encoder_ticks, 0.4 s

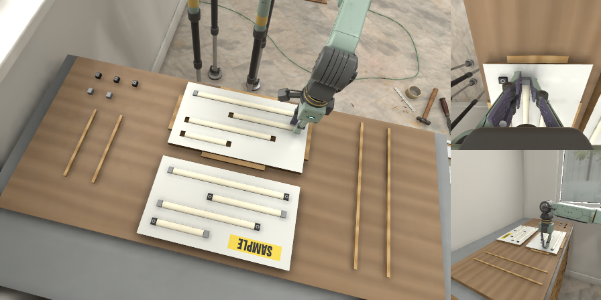R joints -98 99 82 103 80 95 79, 569 355 61, 0 0 -100, 100 8 0, 16. Torso joints 590. Base. Camera 971 246 737, -36 -9 -93, -31 95 3
929,3170,2985,3221,2957,3132,2951,16,590,0,0,2048

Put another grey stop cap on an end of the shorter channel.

930,3166,2991,3223,2963,3127,2950,0,590,0,0,2048
